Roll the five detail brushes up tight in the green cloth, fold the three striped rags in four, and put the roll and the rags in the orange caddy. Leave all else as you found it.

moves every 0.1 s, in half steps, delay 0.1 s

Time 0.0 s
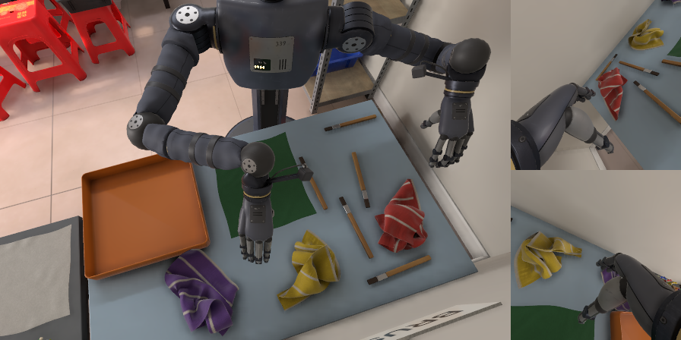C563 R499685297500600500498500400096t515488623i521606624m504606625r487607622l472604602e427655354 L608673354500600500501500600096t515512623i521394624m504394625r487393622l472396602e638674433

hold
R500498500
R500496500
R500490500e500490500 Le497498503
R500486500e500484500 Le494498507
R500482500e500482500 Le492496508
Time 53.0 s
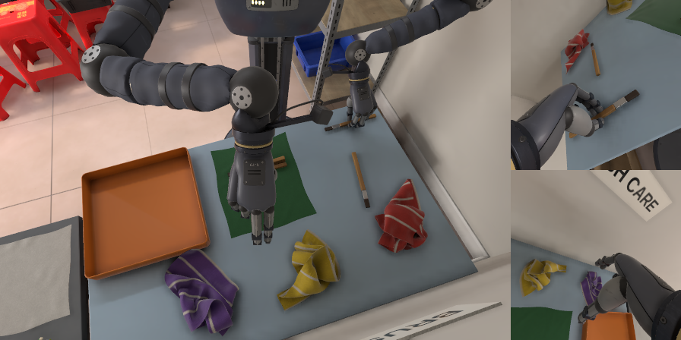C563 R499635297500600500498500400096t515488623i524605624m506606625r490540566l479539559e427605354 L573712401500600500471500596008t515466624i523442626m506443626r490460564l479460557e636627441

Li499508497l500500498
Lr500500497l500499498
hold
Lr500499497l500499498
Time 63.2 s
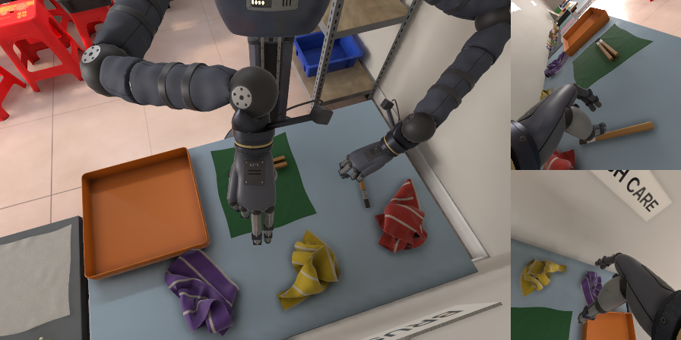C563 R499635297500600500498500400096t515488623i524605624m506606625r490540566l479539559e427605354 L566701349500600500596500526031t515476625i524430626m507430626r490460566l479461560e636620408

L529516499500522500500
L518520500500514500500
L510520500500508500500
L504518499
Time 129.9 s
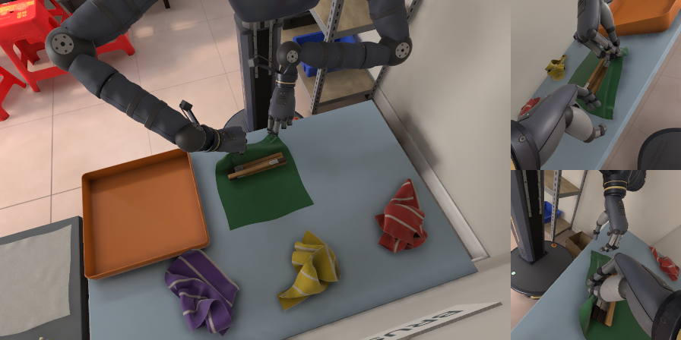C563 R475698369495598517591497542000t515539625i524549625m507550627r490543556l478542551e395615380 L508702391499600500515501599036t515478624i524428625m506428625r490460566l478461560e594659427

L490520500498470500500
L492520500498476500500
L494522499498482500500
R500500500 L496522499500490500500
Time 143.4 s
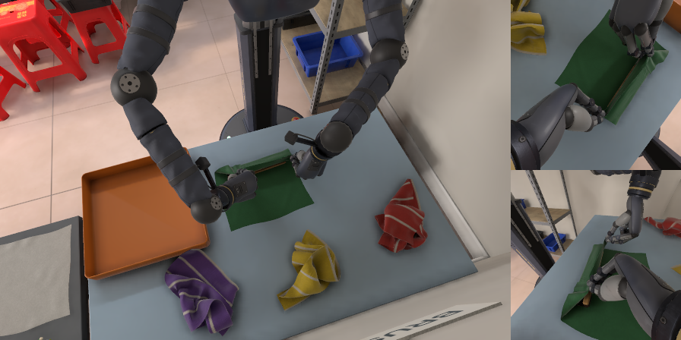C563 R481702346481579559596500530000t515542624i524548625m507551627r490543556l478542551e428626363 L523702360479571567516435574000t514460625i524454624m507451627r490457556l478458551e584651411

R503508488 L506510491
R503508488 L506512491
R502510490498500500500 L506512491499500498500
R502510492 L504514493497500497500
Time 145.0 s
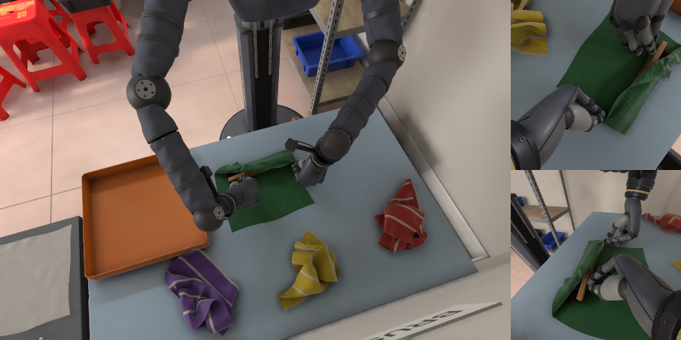C563 R482707343482579558596500530000t515542625i524551626m507551626r490541564l478540557e435630362 L525709356480574564515438577000t514460625i524454624m507451626r490457556l478458551e583652411

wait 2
Rt501503499i500498499m500498499
Rr500500499l501500499
Rr500500498
Rt501503499l500500498
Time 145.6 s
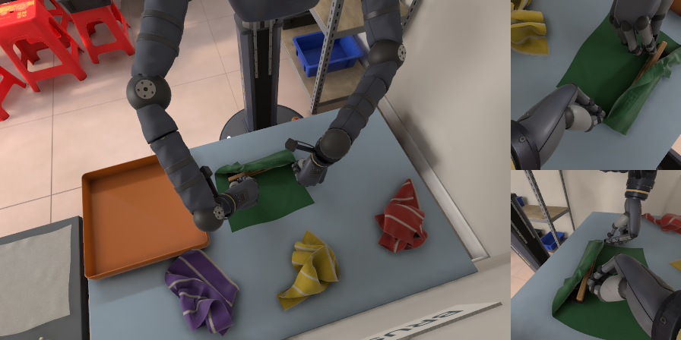C563 R482707343482579558596500530000t515543624i524550625m506551626r490541564l479540557e435630362 L525709356480574564515438577000t514460625i524454624m507451626r490457556l478458551e583651411

Rr500500498
Rl500501499
hold
hold
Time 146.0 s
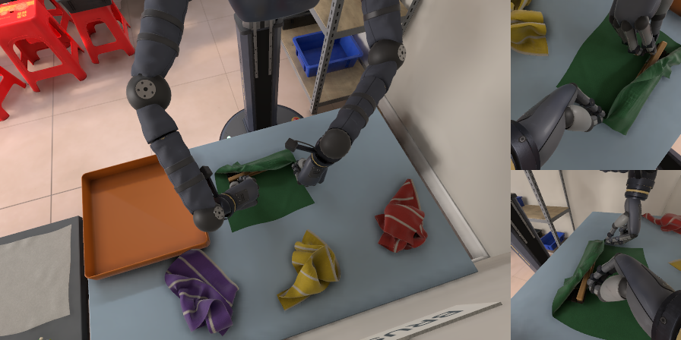C563 R482707343482579558596500530000t515543624i524550625m506551626r490541561l478540555e435630362 L525709356480574564515438577000t514459625i524454624m507451626r490457556l478458551e583651411

hold
hold
hold
hold
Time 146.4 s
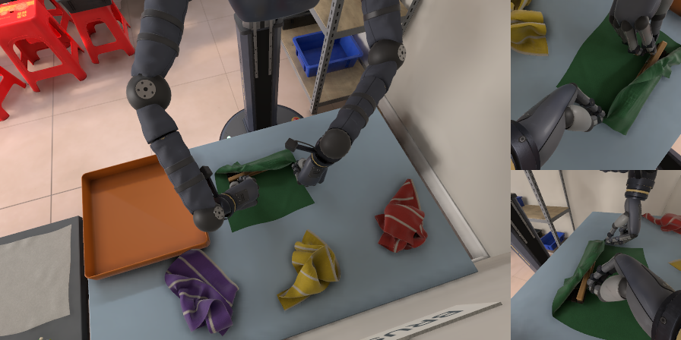C563 R482707343482579558596500530000t515543624i524550625m506551626r490541561l479540555e435630362 L525709356480574564515438577000t514459625i524454624m507451626r490457556l478458551e583651411

hold
hold
hold
hold
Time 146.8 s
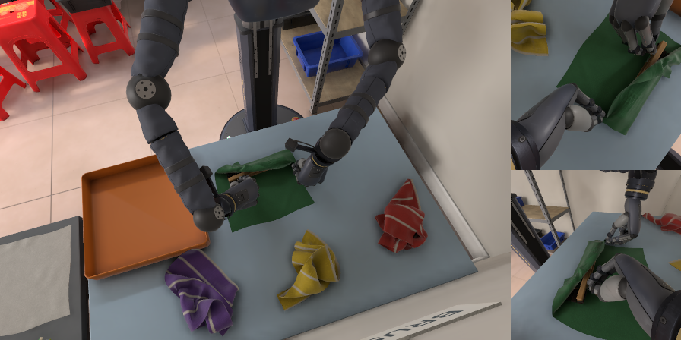C563 R482707343482579558596500530000t515543624i524550625m506551626r490541561l479540555e435630362 L525709356480574564515438577000t514459625i524454624m507451626r490457556l478458551e583651411

hold
hold
hold
hold
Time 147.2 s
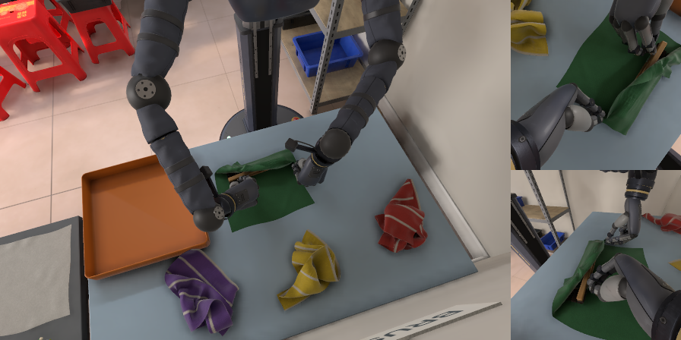C563 R482707343482579558596500530000t515543624i524550625m506551626r490541561l479540555e435630362 L525709356480574564515438577000t514459625i524454624m507451626r490457556l478458551e583651411

hold
hold
hold
hold
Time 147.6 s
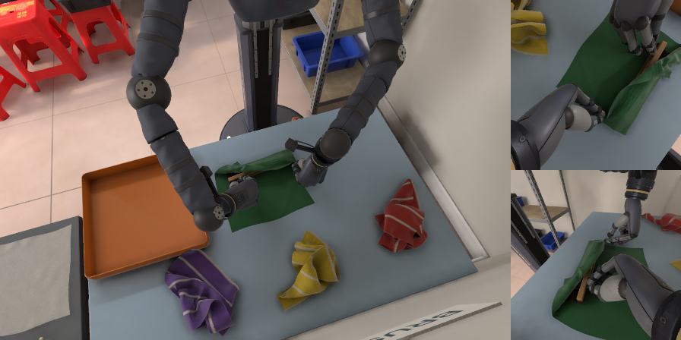C563 R482707343482579558596500530000t515543624i524550625m506551626r490541561l479540555e435630362 L525709356480574564515438577000t514459625i524454624m507451626r490457556l478458551e583651411

Rm499499499
hold
hold
hold
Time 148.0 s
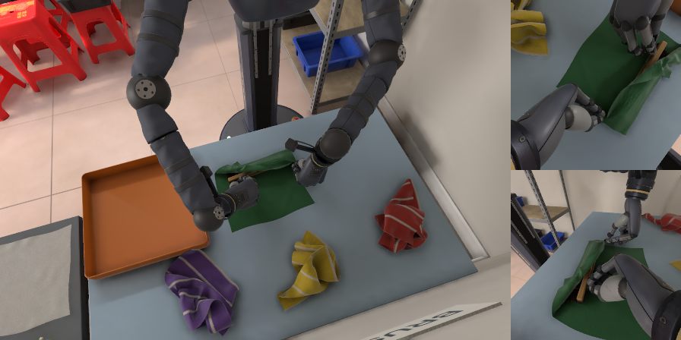C563 R482707343482579558596500530000t515543624i524550625m505551626r490541561l479540555e435630362 L525709356480574564515438577000t514459625i524454624m507451626r490457556l478458551e583651411

hold
hold
hold
Rt501502499m501498499
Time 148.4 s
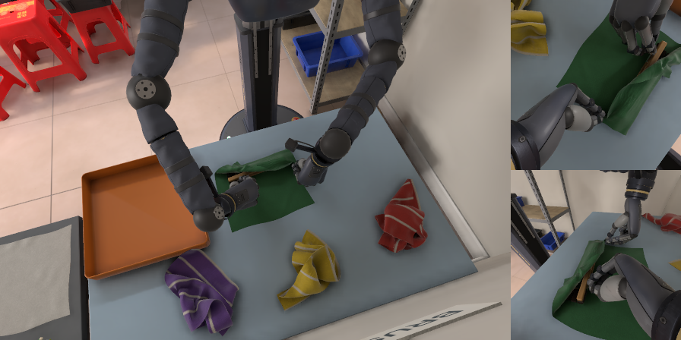C563 R482707343482579558596500530000t515543624i524550625m505551626r490541561l479540555e435630362 L525709356480574564515438577000t514459625i524454624m507451626r490457556l478458551e583651411

hold
hold
hold
hold
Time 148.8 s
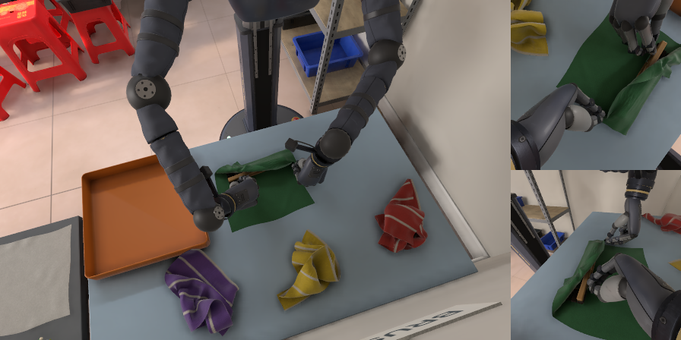C563 R482707343482579558596500530000t515543624i524550625m506551626r490541561l479540555e435630362 L525709356480574564515438577000t514459625i524454624m507451626r490457556l478458551e583651411

hold
hold
hold
hold
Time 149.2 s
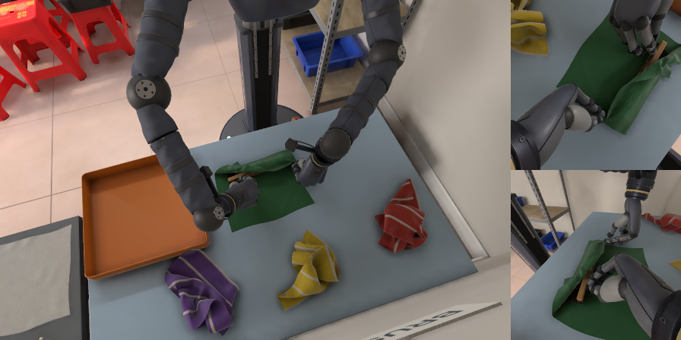C563 R482707343482579558596500530000t515543624i524550625m506551626r490541561l479540555e435630362 L525709356480574564515438577000t514459625i524454624m507451626r490457556l478458551e583651411

hold
hold
hold
hold
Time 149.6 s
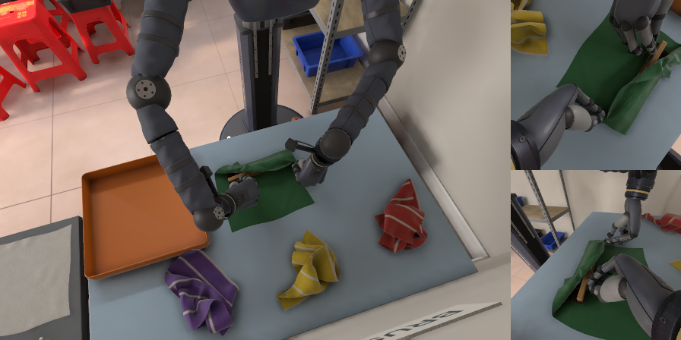C563 R482707343482579558596500530000t515543624i524550625m506551626r490541561l479540555e435630362 L525709356480574564515438577000t514459625i524454624m507451626r490457556l478458551e583651411

hold
hold
hold
hold
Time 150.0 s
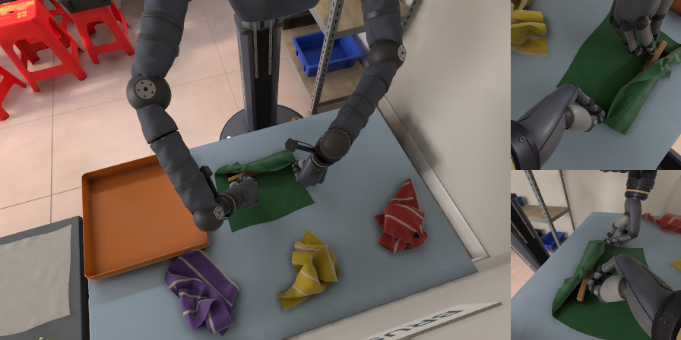C563 R482707343482579558596500530000t515543624i524550625m506551626r490541561l479540555e435630362 L525709356480574564515438577000t514459625i524454624m507451626r490457556l478458551e583651411

hold
hold
hold
hold
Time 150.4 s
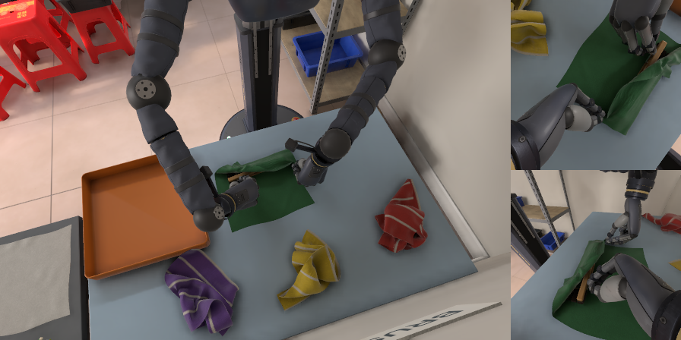C563 R482707343482579558596500530000t515543624i524550625m506551626r490541561l479540555e435630362 L525709356480574564515438577000t514459625i524454624m507451626r490457556l478458551e583651411

hold
hold
hold
hold
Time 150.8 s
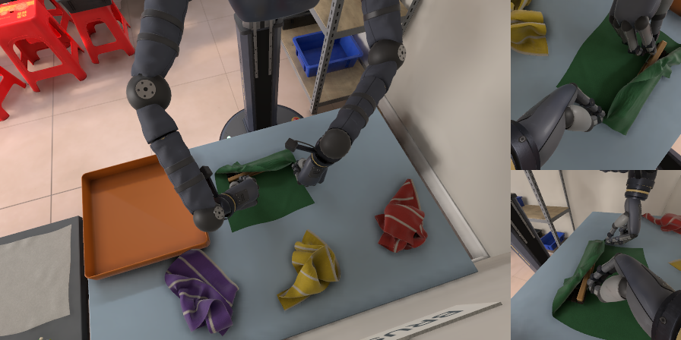C563 R482707343482579558596500530000t515543624i524550625m506551626r490541561l479540555e435630362 L525709356480574564515438577000t514459625i524454624m507451626r490457556l478458551e583651411

hold
hold
hold
hold
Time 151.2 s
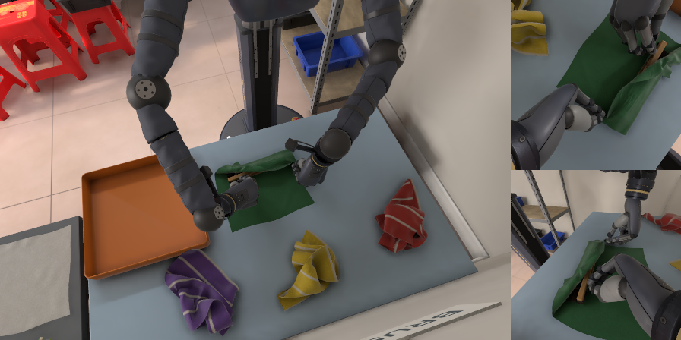C563 R482707343482579558596500530000t515543624i524550625m506551626r490541561l479540555e435630362 L525709356480574564515438577000t514459625i524454624m507451626r490457556l478458551e583651411

hold
hold
hold
hold
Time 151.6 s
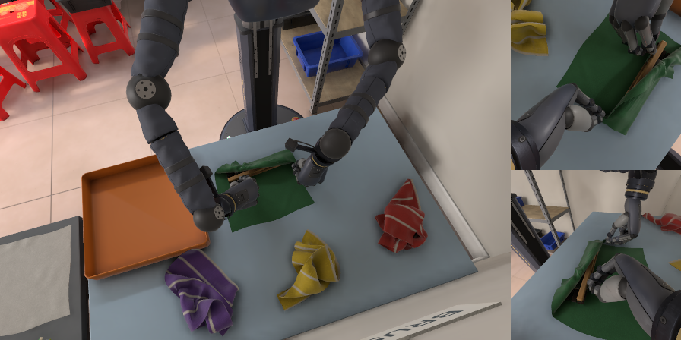C563 R482707343482579558596500530000t515543624i524550625m506551626r490541561l479540555e435630362 L525709356480574564515438577000t514459625i524454624m507451626r490457556l478458551e583651411

hold
hold
hold
hold
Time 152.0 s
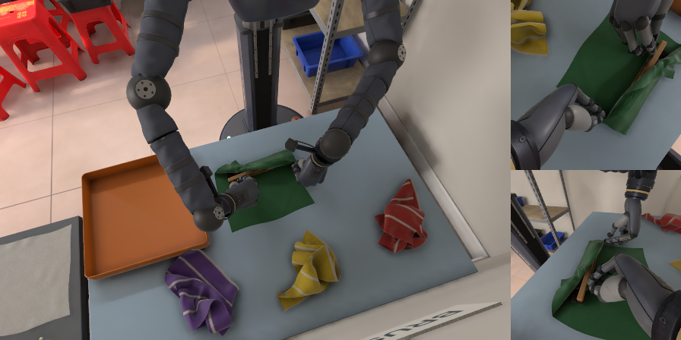C563 R482707343482579558596500530000t515543624i524550625m506551626r490541561l479540555e435630362 L525709356480574564515438577000t514459625i524454624m507451626r490457556l478458551e583651411

hold
hold
hold
hold
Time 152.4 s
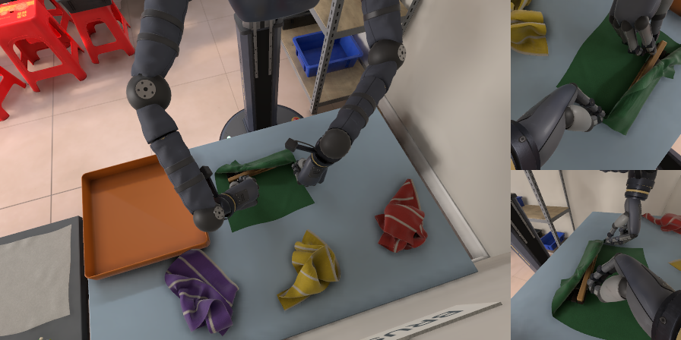C563 R482707343482579558596500530000t515543624i524550625m506551626r490541561l479540555e435630362 L525709356480574564515438577000t514459625i524454624m507451626r490457556l478458551e583651411

hold
hold
hold
hold
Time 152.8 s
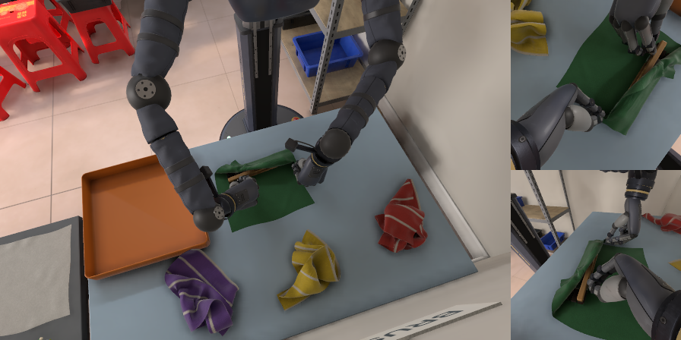C563 R482707343482579558596500530000t515543624i524550625m506551626r490541561l479540555e435630362 L525709356480574564515438577000t514459625i524454624m507451626r490457556l478458551e583651411

R500498500
R498494500498500500500t501499500i500502501m500502500
R499488498495500497500t501489501i502511502m500512501r500500502l500500502
R496482499491498496500t500480501i501518501m500520501e472478498
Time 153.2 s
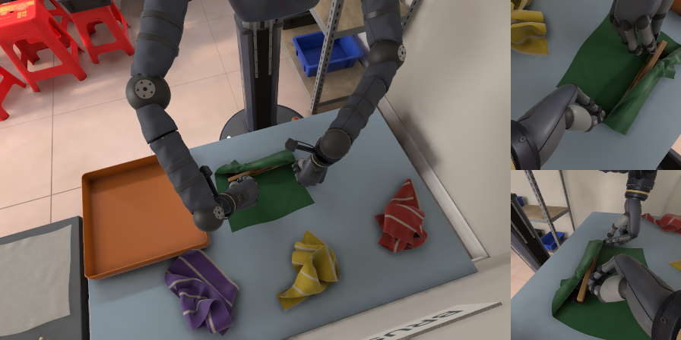C563 R481707343482579558596500530000t515542624i524551625m506551626r490541561l479540555e434630362 L525709356480574564515438577000t514459625i524454624m507451626r490457556l478458551e583651411

R493476504487496493500t500480500i500519500m500519500e454470502
R489472512481494492500i499513499r500500502l500500502
R484472523478494489500i499507499r500500502
R480472532475492486500t500498500r500500502
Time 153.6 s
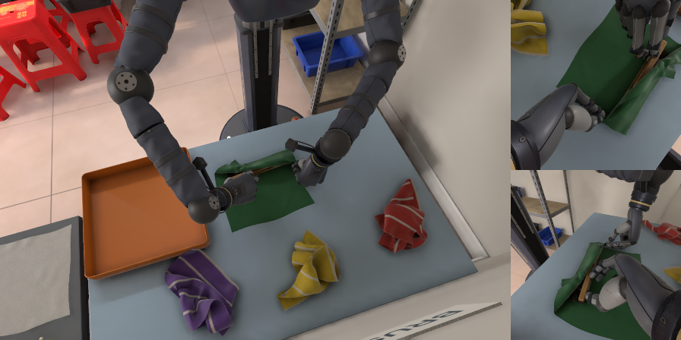C563 R480702343484586549595499532033t515523624i525570626m506571626r490541563l478540557e425624363 L525709356480574564515438577000t514459625i524454624m507451626r490457556l478458551e583652411

R478482540472490487500r500500502l500499501
R479492545470490487500t499500501i499500500
R481502547470490487500r500499501
R481508549470492487500l501500500
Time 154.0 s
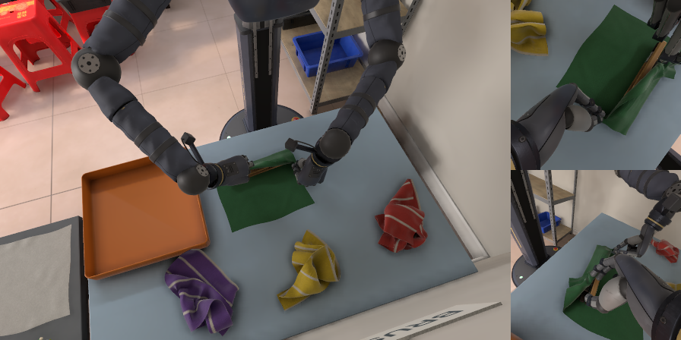C563 R476699351490595529592498539037t515520624i524573625m506573626r490541566l478540559e408618370 L525709356480574564515438577000t514459625i524454624m507451626r490457556l478458551e583652411

R481512545472492487500t500501500e450482538
R483514537476494490500
R490518526483496492500
R494522517489496493500
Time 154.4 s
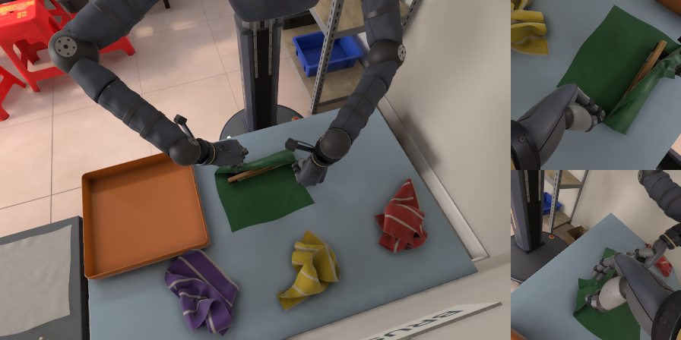C563 R472701359497600508590499545036t515521625i523572625m506573626r490540566l479540559e396615378 L525709356480574564515438577000t514459625i524454624m507451626r490457556l478458551e583651411

R496526507495498497500
R498528501497500497500
R500526500
R500520500498500500500
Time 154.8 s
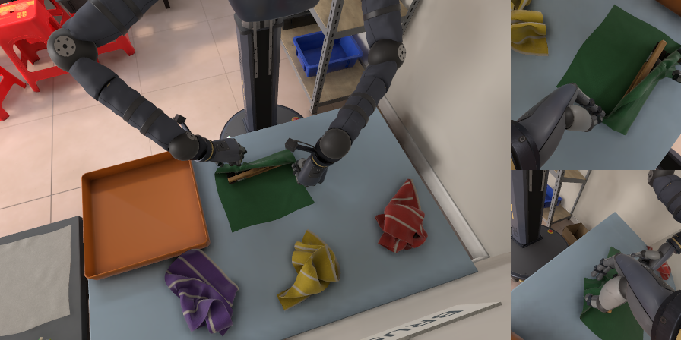C563 R471707361501600502589499546036t515521625i523572625m506573626r490540566l479540559e395616381 L525709356480574564515438577000t514459625i524454624m507451626r490457556l478458551e583651411

R502514500
R502508499
R500504498
hold
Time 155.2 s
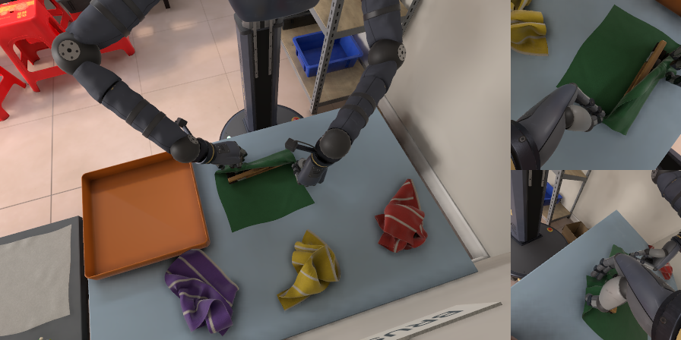C563 R472710361501600501589499546036t515521625i523572625m506573626r490540566l479540559e396618380 L525709356480574564515438577000t514459625i524454624m507451626r490457556l478458551e583651411

hold
hold
hold
hold
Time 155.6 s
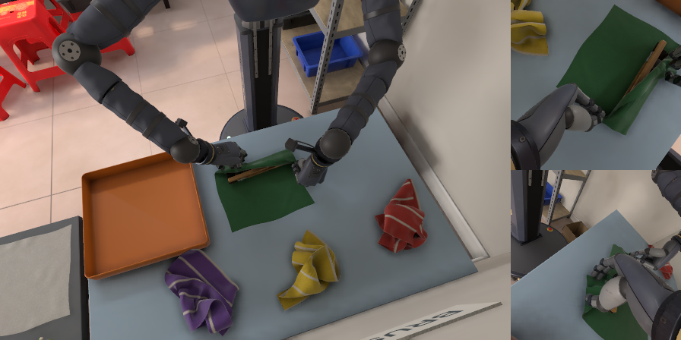C563 R472710361501600501589499546036t515521625i523572625m506573626r490540566l479540559e396618380 L525709356480574564515438577000t514459625i524454624m507451626r490457556l478458551e583651411

hold
hold
hold
hold
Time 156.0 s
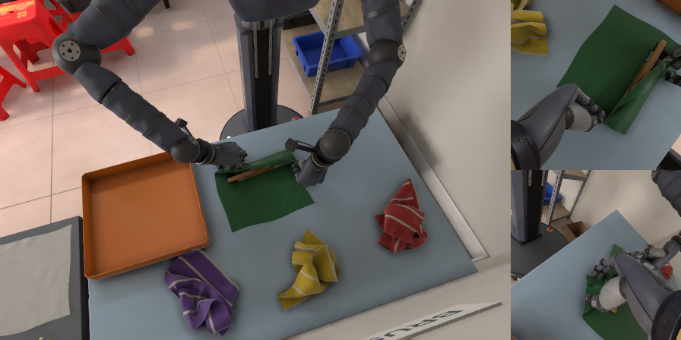C563 R472710361501600501589499546036t515521625i523572625m506573626r490540566l479540559e396618380 L525709356480574564515438577000t514459625i524454624m507451626r490457556l478458551e583651411

hold
hold
hold
hold
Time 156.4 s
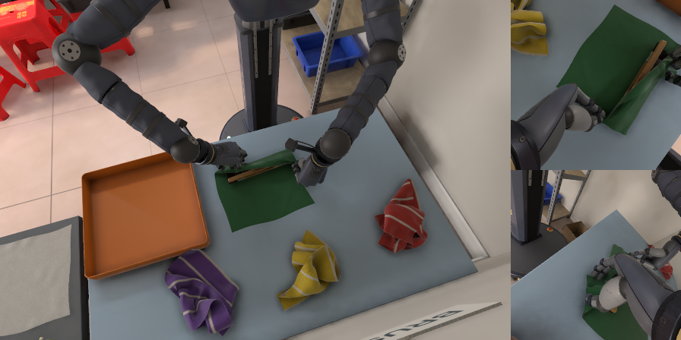C563 R472710361501600501589499546036t515521625i523572625m506573626r490540566l479540559e396618380 L525709356480574564515438577000t514459625i524454624m507451626r490457556l478458551e583651411

hold
hold
hold
hold
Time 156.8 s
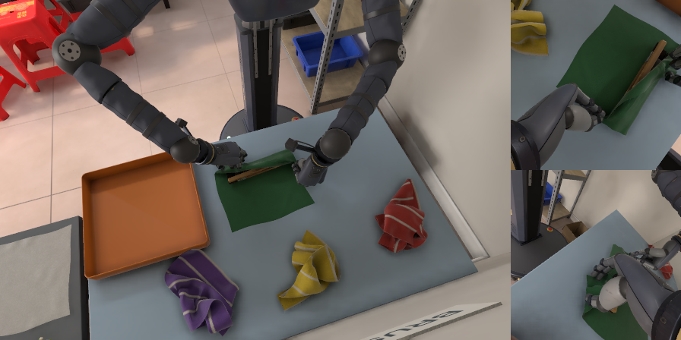C563 R472710361501600501589499546036t515521625i523572625m506573626r490540566l479540559e396618380 L525709356480574564515438577000t514459625i524454624m507451626r490457556l478458551e583651411

hold
hold
hold
hold
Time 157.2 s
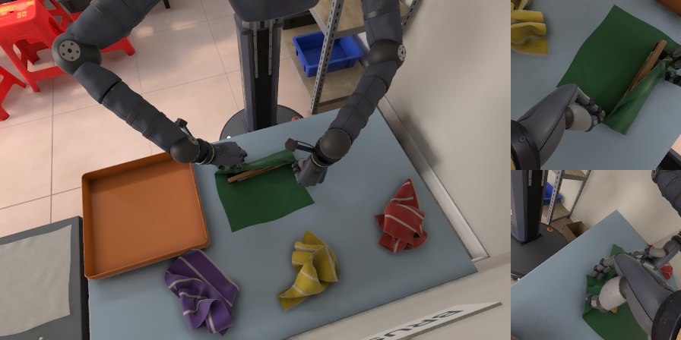C563 R472710361501600501589499546036t515521625i523572625m506573626r490540566l479540559e396618380 L525709356480574564515438577000t514459625i524454624m507451626r490457556l478458551e583651411

hold
hold
hold
hold
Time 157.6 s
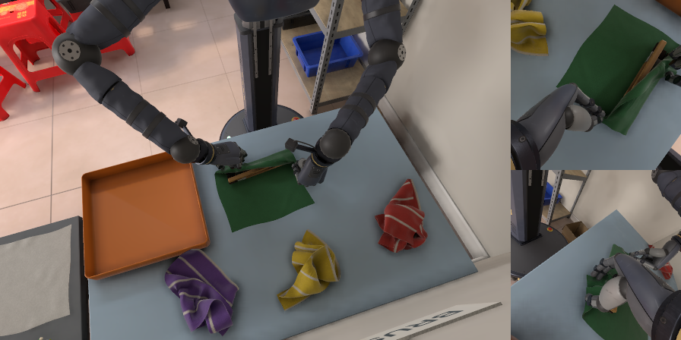C563 R472710361501600501589499546036t515521625i523572625m506573626r490540566l479540559e396618380 L525709356480574564515438577000t514459625i524454624m507451626r490457556l478458551e583651411

hold
hold
hold
hold
hold
